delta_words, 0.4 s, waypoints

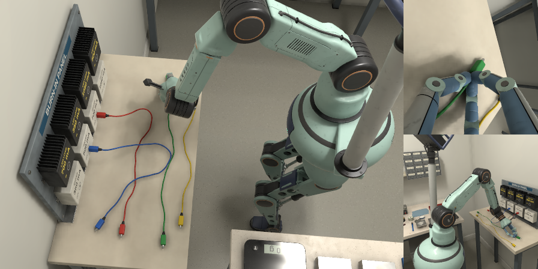R -66 1131 854, -16 64 75, 78 -38 49, 1, tips 0 -7 146, 7 4 146, -7 7 148. Base. Camera 1147, 3 86 50, 100 -4 0

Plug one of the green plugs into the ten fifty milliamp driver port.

R left 4 up 23 near 2 tipaway 1 ccw 10 close 1t500505497i492496496m510492494 B500500500
